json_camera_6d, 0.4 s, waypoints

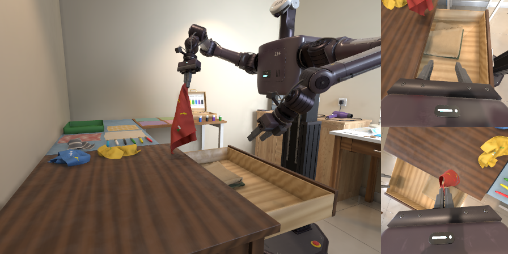R -18 -202 1035, -12 98 -15, -82 -1 58, 2. L 255 41 814, -42 58 70, 87 3 49, 55. Base. Camera 451, 0 -99 -17
{"right": {"position": [-0.018, -0.202, 1.035], "rotation": [-0.565, -0.193, -0.802, -0.817, -0.006, 0.577], "gripper": 0.002}, "left": {"position": [0.255, 0.041, 0.814], "rotation": [-0.268, -0.812, 0.519, 0.869, 0.029, 0.494], "gripper": 0.055}, "base": [0.000, 0.000, 0.000]}

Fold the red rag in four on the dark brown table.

{"right": {"position": [0.000, -0.213, 1.028], "rotation": [-0.339, -0.199, -0.919, -0.939, 0.018, 0.343], "gripper": 0.000}, "left": {"position": [0.249, 0.050, 0.829], "rotation": [-0.265, -0.879, 0.395, 0.834, -0.003, 0.552], "gripper": 0.055}, "base": [0.000, 0.000, 0.000]}
